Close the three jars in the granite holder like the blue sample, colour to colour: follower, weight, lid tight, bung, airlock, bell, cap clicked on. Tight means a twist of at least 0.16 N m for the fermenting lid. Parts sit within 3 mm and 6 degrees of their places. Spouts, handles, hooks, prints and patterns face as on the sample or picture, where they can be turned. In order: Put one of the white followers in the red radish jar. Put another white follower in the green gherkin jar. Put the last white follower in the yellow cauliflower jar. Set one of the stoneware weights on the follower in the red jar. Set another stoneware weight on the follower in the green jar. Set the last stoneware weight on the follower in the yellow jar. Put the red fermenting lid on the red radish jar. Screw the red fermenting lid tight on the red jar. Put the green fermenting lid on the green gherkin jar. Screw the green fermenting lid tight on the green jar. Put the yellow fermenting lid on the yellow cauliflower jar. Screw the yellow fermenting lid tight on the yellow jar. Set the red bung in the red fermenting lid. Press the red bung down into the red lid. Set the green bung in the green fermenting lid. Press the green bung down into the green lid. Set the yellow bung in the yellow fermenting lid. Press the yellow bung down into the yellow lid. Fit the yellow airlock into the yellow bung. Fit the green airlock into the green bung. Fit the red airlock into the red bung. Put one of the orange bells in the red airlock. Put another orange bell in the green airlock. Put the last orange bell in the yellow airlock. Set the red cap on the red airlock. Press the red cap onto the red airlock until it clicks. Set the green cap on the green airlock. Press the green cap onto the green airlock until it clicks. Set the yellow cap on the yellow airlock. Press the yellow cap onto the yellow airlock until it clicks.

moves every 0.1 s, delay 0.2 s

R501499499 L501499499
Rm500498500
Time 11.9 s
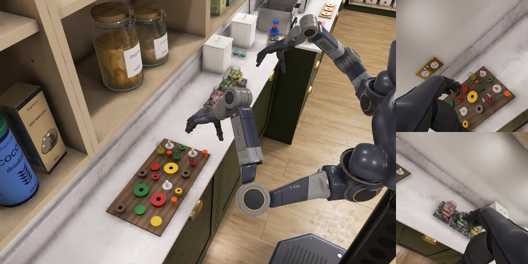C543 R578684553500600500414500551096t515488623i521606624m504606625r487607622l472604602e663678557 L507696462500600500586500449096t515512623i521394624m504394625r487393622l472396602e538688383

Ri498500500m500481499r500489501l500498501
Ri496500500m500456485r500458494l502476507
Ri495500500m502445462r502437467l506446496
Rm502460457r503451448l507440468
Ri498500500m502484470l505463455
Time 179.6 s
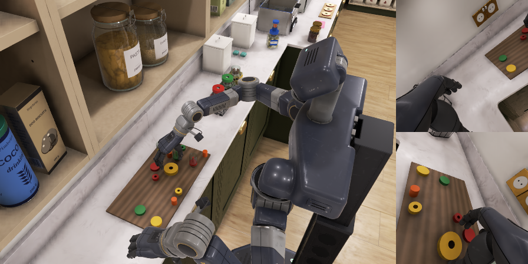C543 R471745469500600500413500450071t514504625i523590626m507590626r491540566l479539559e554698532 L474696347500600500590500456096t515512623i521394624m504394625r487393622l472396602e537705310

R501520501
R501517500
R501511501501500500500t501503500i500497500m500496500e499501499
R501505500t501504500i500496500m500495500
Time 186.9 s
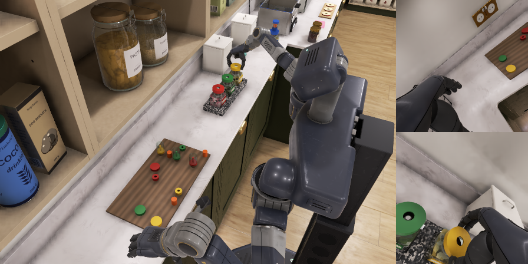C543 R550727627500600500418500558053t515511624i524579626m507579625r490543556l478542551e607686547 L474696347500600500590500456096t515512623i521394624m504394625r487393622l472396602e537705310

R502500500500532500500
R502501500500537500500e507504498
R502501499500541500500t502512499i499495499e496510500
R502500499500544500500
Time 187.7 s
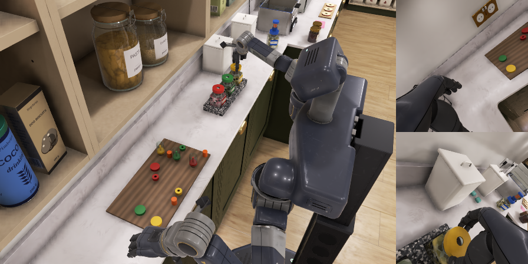C543 R551727627500600500525500597053t515511624i524579625m507579625r490543556l478542551e604685547 L474696347500600500590500456096t515512623i521394624m504394625r487393622l472396602e537705310

R501499499500523500500
hold
R501499499500502500500
hold
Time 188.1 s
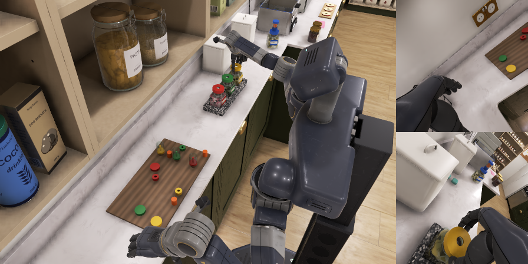C543 R551727627500600500551500586053t515511624i524579625m507579625r490543556l478542551e593683548 L474696347500600500590500456096t515512623i521394624m504394625r487393622l472396602e537705310

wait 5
Rt501506500i499497500m500497500
Rt499500500i500499500m500499500
Rt500498500i500501500m500501500
R500500499500498500500t500497500i500503500m500503500
R500500499500489500500t500497500i500504500m500504500e513499500
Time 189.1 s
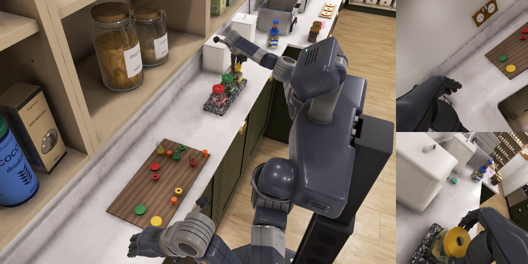C543 R551727627500600500551500586055t515510624i524580625m507579625r490543556l478542551e593683548 L474696347500600500590500456096t515512623i521394624m504394625r487393622l472396602e537705310

R501499499500477500500t500495500i500507500m500508500r500499502l500499501
R502499499500464500500t500497500m500507500r500497503l501497503
R501500499500455500500t500499500m500504500r500498506l501498505
R501499499500453500500r500499504l500499503e530510494
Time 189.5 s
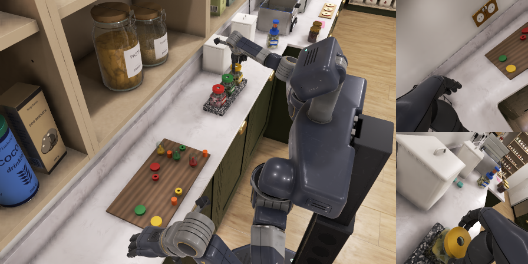C543 R550727627500600500527500596066t515505624i524586625m507586626r490542557l478541552e604685547 L474696347500600500590500456096t515512623i521394624m504394625r487393622l472396602e537705310

R500499499500454501500l500500502e522504495
R500499499500456501500r500500502l500500502
R501499499500458500500
R500499499500462500500r500500502
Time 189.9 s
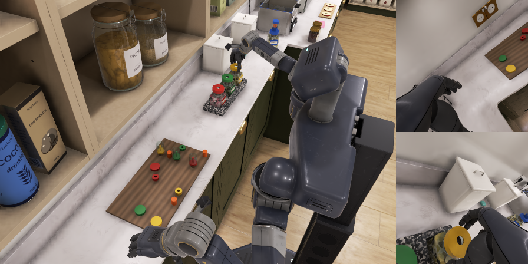C543 R550727627501600500458500591068t515505624i524588625m507588625r490540562l478539556e613688545 L474696347500600500590500456096t515512623i521394624m504394625r487393622l472396602e537705310

R500499500500467501500r500500502l501500502
R500499499500477500500t500505500i500495500m500495500r500500503l501500502
R501500498501490500500
R501499499t500505500i500495500m500495500l500500501
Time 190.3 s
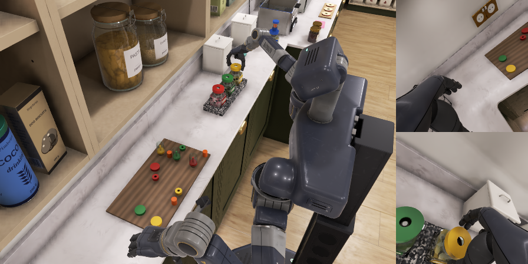C543 R550727627500600499418500557068t515505624i524588625m507588625r490540564l479539558e606688547 L474696347500600500590500456096t515512623i521394624m504394625r487393622l472396602e537705310

Rt500504500i500495500m500495500
Rt500504500i500495500m500495500
Rt500499500i500495500m500495500
R501499499500506500500t500503500i500499500m500499499
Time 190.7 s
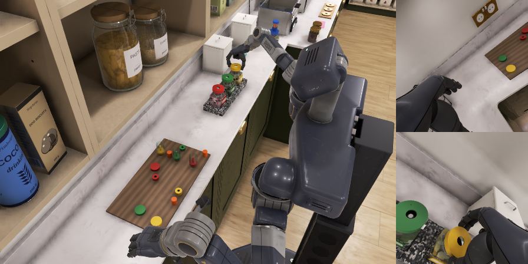C543 R550727627500600500415500553055t515510624i524581625m507581626r490540566l479539559e606688547 L474696347500600500590500456096t515512623i521394624m504394625r487393622l472396602e537705310

R501499499500517500500t500508500i500498500m500498499r500500498l500500499e515502497
R502499499500528500500t501514499i499496500m499496499r500500497l501500497
R501500498500536500500e511505498
R500500499500540500500i499493499m500493499r500500497l501501497e497515498
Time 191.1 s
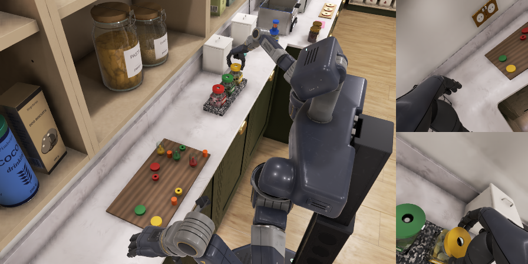C543 R550727627500600500426500567054t515511625i524580625m507580625r490540565l479539559e611689546 L474696347500600500590500456096t515512623i521394624m504394625r487393622l472396602e537705310

R500500499500545500500r500500497e485515500
R500500499500549500500r500500497l500500498
R500500499500549500500r500500497l500500498
R501499499500547500500
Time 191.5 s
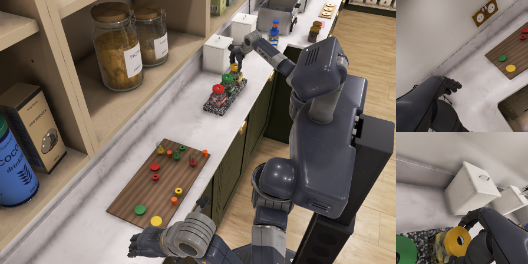C543 R550727627500600500490500600053t514512624i524580625m507580625r490540561l479540555e607693546 L474696347500600500590500456096t515512623i521394624m504394625r487393622l472396602e537705310

R501499499500540500500t502512499r500501497l500501498
R500499498500529500500
R500499498500515500500
Rr499501498l500501498
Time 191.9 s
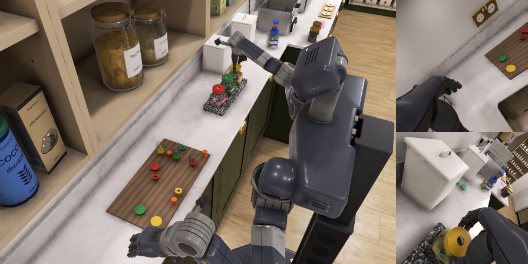C543 R550727627500600501544499590053t514512624i524580625m507580625r490541558l479540553e593689547 L474696347500600500590500456096t515512623i521394624m504394625r487393622l472396602e537705310

hold
hold
Rr500502499
Ri499494500m500494499r500501500
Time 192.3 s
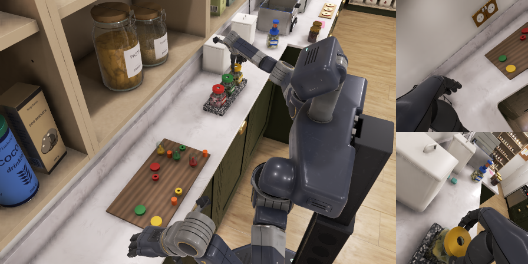C543 R550727627500600501551499586053t515512624i524580625m507580625r490542556l478542551e591689547 L474696347500600500590500456096t515512623i521394624m504394625r487393622l472396602e537705310

Rt501506500i500497500m500497500
Rt500499500i500500499m500501500r500499500
R501499499t500498500i500501500m500501500
Rt500497500i500502500m500502500
R501499499500493500500t500496500i500503500m500503500
R501499499500482500500t500495500i500506500m500507500r500499502l500499502e521504500
R501500499500469500500r500499506l500498505
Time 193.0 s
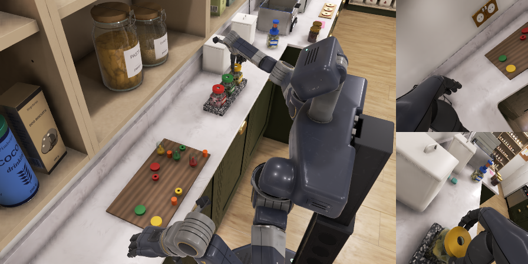C543 R550727627500600500547499588060t514508624i524583625m507583626r490542556l478542551e593689547 L474696347500600500590500456096t515512623i521394624m504394625r487393622l472396602e537705310

R502499499499458500500m500503500r500499505l500499504
R502499499499454501500t501500500l501499506e532510495
R501499500500453501500r500500502
R501499500500454501500r500500502l501499503e515503496
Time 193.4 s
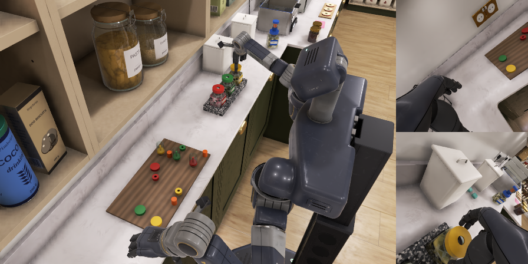C543 R550727627500600499490501600068t515505624i524588625m507589626r490541561l478540556e607693546 L474696347500600500590500456096t515512623i521394624m504394625r487393622l472396602e537705310

R501500500500456500500r500500502
R501499500501459500500r500500502l500500501
R500499499501465501500r500500502
R501499499500474501500t500505500i500495500m500495500r500500502
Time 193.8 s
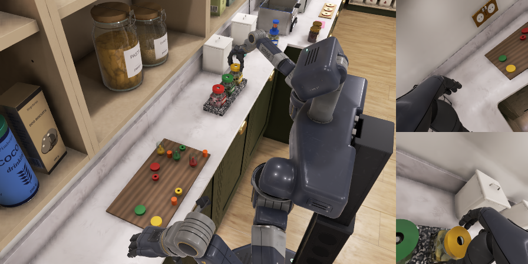C543 R550727627501600500430501572068t515505624i524588625m507588626r490540564l479539559e609693545 L474696347500600500590500456096t515512623i521394624m504394625r487393622l472396602e537705310

R501499499500487500500r500500502
Rt500505500i500495500m500495500
Rt500504500i500495500m500495500
R501499499500500500500t500499500i500495500m500495500
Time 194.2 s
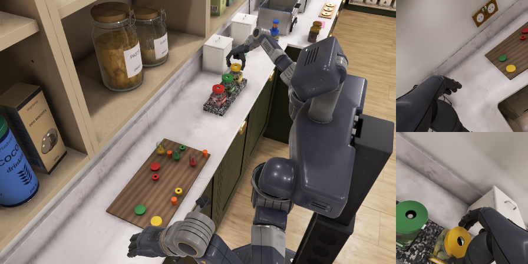C543 R550727627500600500415500553059t515509624i524583625m507584626r490540566l479539559e604691546 L474696347500600500590500456096t515512623i521394624m504394625r487393622l472396602e537705310

Ri500495500m500494500
R501499499500503500500t500503500i500499500m500499499
R502499499500513500500t500509500i499498500m500497499r500500498l500500499e512504498
R502499499500525500500t501513499i499496499m500496498r500500497l501500497
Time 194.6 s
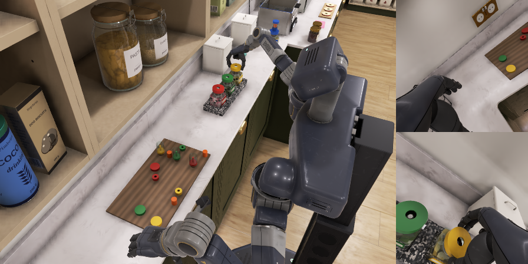C543 R550727627500600500416500555056t515509624i524580625m507580626r490540566l479539559e605691546 L474696347500600500590500456096t515512623i521394624m504394625r487393622l472396602e537705310

R501500498500535500500i499495499m500494499e507520494
R500500499500542500500t501511499i499493500m500493499r500500497l501501497e493525494
R500499499500547500500i499492500m499492499r500500497
R500499499500549500500r500500497l500500498
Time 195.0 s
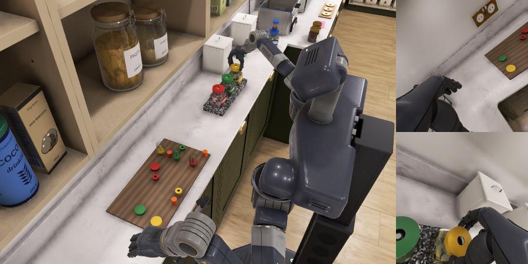C543 R550727627500600500453500588053t515512624i524580625m507581625r490540563l479539556e608698544 L474696347500600500590500456096t515512623i521394624m504394625r487393622l472396602e537705310

R500499499500549499500r500500497l500500498
R501499499500548499500
R501499498500541500500t501511499i500494499r500501497l500501498
R500499498500530500500
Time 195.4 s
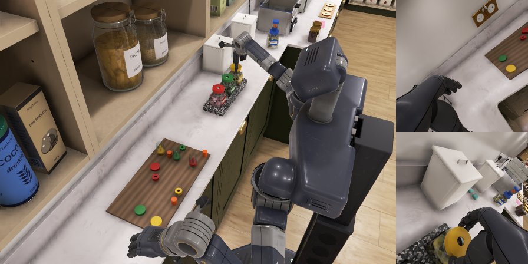C543 R550727627500600500525500597053t515511624i523579626m506580625r490540559l479540554e597696546 L474696347500600500590500456096t515512623i521394624m504394625r487393622l472396602e537705310

R500498498500516499500
Rr499501499l500501498
R501499498500501500500
hold
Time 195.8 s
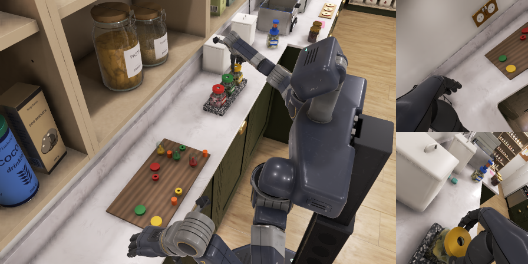C543 R550727627500600500551499586053t515511624i524579625m506580625r490541557l478541552e589693546 L474696347500600500590500456096t515512623i521394624m504394625r487393622l472396602e537705310

Rr500501499
Rt501509499i499495499m500495499
Rt500503500i500498500m500498500
Rt500499500i500501500m500501500r500499501
Rt500498500i500502500m500502500
R500499499500498500500t500497500i500503500m500503500
R500499499500488500500t500495500i500504500m500504500
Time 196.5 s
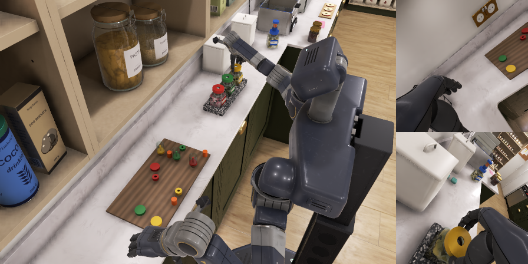C543 R550727627500600500551499586056t515510624i524581625m506582626r490542557l478542551e589693546 L474696347500600500590500456096t515512623i521394624m504394625r487393622l472396602e537705310

R501499499500477500500i500506500m500506500r500499502l501498502
R502500499499465500500m500504500r500499506l500498505e532512497
R502499500499455501500l500499504
R502499499500451501500l500499503
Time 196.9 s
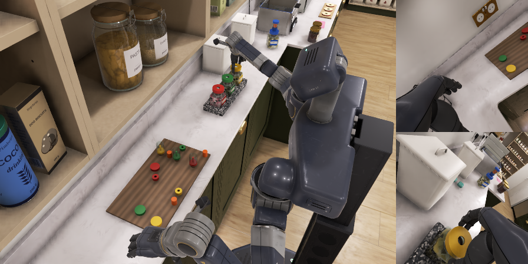C543 R550727627501600500528500596066t515506624i524587625m506587626r490541558l479540552e598697545 L474696347500600500590500456096t515512623i521394624m504394625r487393622l472396602e537705310

R501499499500451501500r500500502l500500502
R500500500500453500500r500500502e509496500
R500499500501455500500r500500502l501500502
R501498500501462501500r500500502l501500502
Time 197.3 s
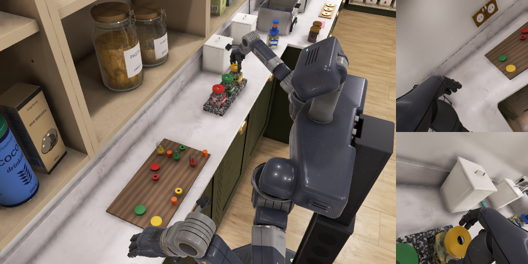C543 R550728627501600499448501586068t515505624i524588625m506588626r490540564l478539557e606699544 L474696347500600500590500456096t515512623i521394624m504394625r487393622l472396602e537705310

R501499499500469501500t500503500i500497500m500497500l501500503
R501499499500481500500t500505500i500494500m500495500r500500501l500500502
Rt500505500m500495500
Rt500505500i500494500m500495500
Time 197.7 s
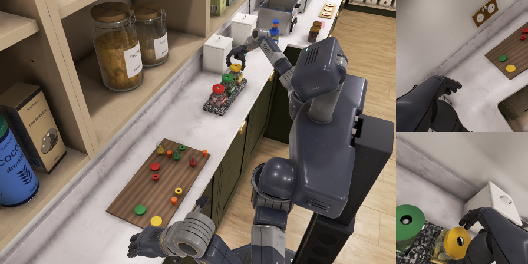C543 R550727627500600500417500555065t515507624i524587625m506586626r490540566l479539559e602693546 L474696347500600500590500456096t515512623i521394624m504394625r487393622l472396602e537705310

Rt500500501i500495500m500495500
R501500499t500499500i500495500m500495500
Rt500501500i500499500m500499500
R501500499500509500500t500507499i499498500m500498499r500500499l500500499e509504498
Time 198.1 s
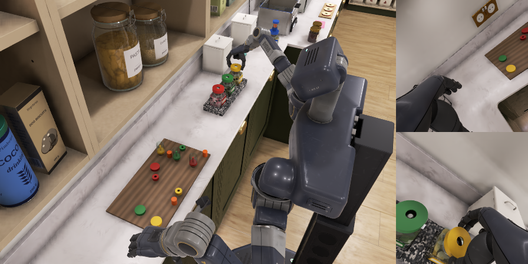C543 R550727627500600500415500553056t515509625i524580625m506581626r490540566l479539560e602693546 L474696347500600500590500456096t515512623i521394624m504394625r487393622l472396602e537705310

R502500499500521500500t501511500i499496500m500496499r500500497l501500497
R501500498500532500500t501512499i499495499m500495498e508521493
R501500498500541500500i499494499r500500497l501501497e496524494
R501500499500547500500t501511499i499492499m500492499r500500497l501500498
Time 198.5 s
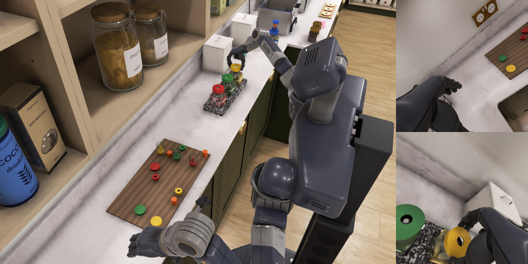C543 R550727627500600500434500575053t515512625i524580625m506581625r490540564l479539557e606698544 L474696347500600500590500456096t515512623i521394624m504394625r487393622l472396602e537705310

R500499499500549500500r500500497l500500498
R500499499500549500500r500500497l500500498
R500499499500549500500
R501499498500543500500r500501497l500501498
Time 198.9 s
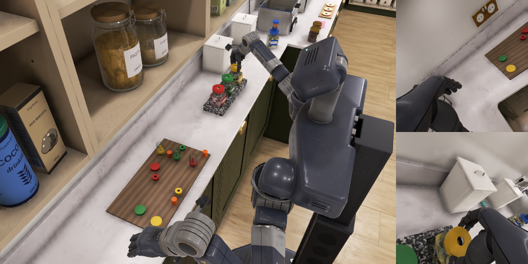C543 R550728627500600500492500600053t514512624i524580625m506580625r490540561l479540555e599701544 L474696347500600500590500456096t515512623i521394624m504394625r487393622l472396602e537705310

R500499498500534500500
R500499498500520499500
R500498498500508499500r499501498l500501498
hold
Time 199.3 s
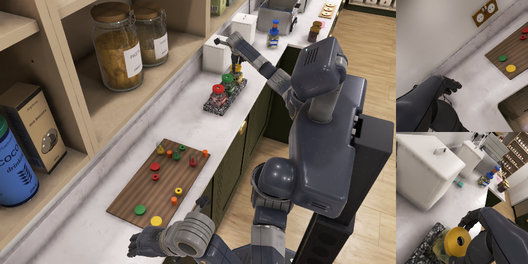C543 R550728627500600500548500588053t514512624i524579625m506580625r490541558l479541553e587696545 L474696347500600500590500456096t515512623i521394624m504394625r487393622l472396602e537705310

hold
Rt502511499r500502499
hold
Rt501507500i500495500m500495499r500501500
Rt500502500i500499500m500499500r500499500
Rt500499500i500501500m500501500
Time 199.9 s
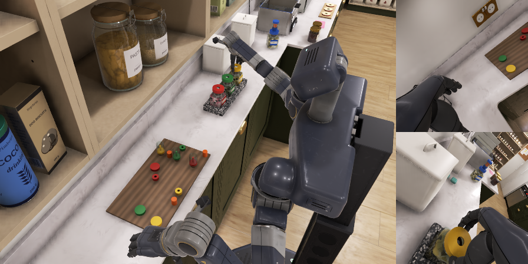C543 R550728627501600500551499586054t515511624i524580625m506581626r490542556l478542551e587695545 L474696347500600500590500456096t515512623i521394624m504394625r487393622l472396602e537705310

Rt500498500i500502500m500503500
R501499499500496501500t500496500i500503500m500503500
R501499499500486501500t500495500i500506500m500505500r500499501l500500501
R501500499500474500500i500507500m500506500r500497503l501498503e525511499
R502500499500462500500i500504500m500504500r500499506l501498505
R502500499500455500500l500499503
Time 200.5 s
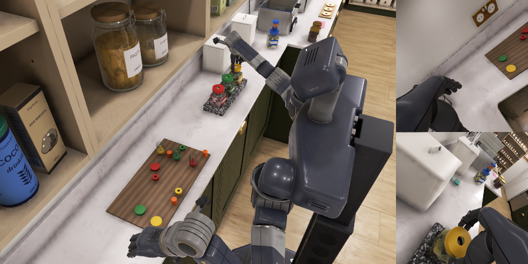C543 R550727627500600500537500593064t515506624i524586625m506586626r490541556l478541551e593698545 L474696347500600500590500456096t515512623i521394624m504394625r487393622l472396602e537705310

R501500500500452500500r500502505l500500502
R501500500500451500500r500500504l500500502
R501499499500452501500r500499503e509493502
R501499499500455501500r500500502l500500502
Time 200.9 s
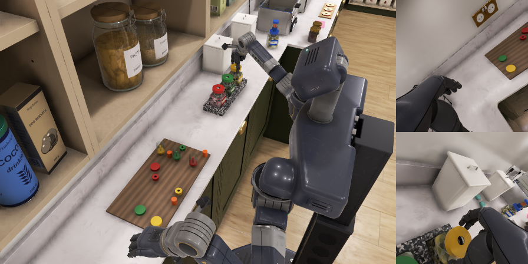C543 R550728627501600500470500595068t515505624i524588625m506588626r490541563l478540556e603703543 L474696347500600500590500456096t515512623i521394624m504394625r487393622l472396602e537705310

R501498500500463501500r500500501l500500502e494480507
R500499500500472500500t500505500i500495500m500495500r500500501l501500502
R501499499500485500500
Ri500495500m500495500
